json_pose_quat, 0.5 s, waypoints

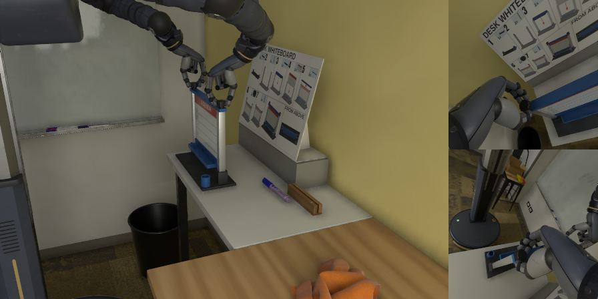R 479 -93 263, 0 -1 -100, -71 70 -1, 19, tips 14 30 124, 24 65 125, 6 65 125, -10 40 61, -21 39 56. L 487 164 263, -1 1 -100, -100 -10 1, 19, tips 16 -31 124, 24 -65 125, 6 -65 124, -10 -40 61, -21 -39 55. Camera 19 -1165 571, 37 85 -36, 92 -40 0
{"right": {"position": [0.479, -0.093, 0.263], "rotation": [0.000, -0.387, 0.922, -0.006], "gripper": 0.019, "thumb": [0.014, 0.030, 0.124], "index": [0.024, 0.065, 0.125], "middle": [0.006, 0.065, 0.125], "ring": [-0.010, 0.040, 0.061], "little": [-0.021, 0.039, 0.056]}, "left": {"position": [0.487, 0.164, 0.263], "rotation": [0.001, -0.741, 0.671, 0.006], "gripper": 0.019, "thumb": [0.016, -0.031, 0.124], "index": [0.024, -0.065, 0.125], "middle": [0.006, -0.065, 0.124], "ring": [-0.010, -0.040, 0.061], "little": [-0.021, -0.039, 0.055]}}

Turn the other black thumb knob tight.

{"right": {"position": [0.479, -0.094, 0.263], "rotation": [0.001, 0.047, 0.999, -0.004], "gripper": 0.005, "thumb": [0.018, 0.059, 0.112], "index": [0.022, 0.050, 0.120], "middle": [0.005, 0.052, 0.119], "ring": [-0.010, 0.041, 0.058], "little": [-0.021, 0.040, 0.052]}, "left": {"position": [0.488, 0.164, 0.263], "rotation": [-0.001, -0.387, 0.922, 0.006], "gripper": 0.005, "thumb": [0.017, -0.057, 0.113], "index": [0.021, -0.050, 0.120], "middle": [0.006, -0.052, 0.119], "ring": [-0.010, -0.041, 0.057], "little": [-0.021, -0.040, 0.052]}}
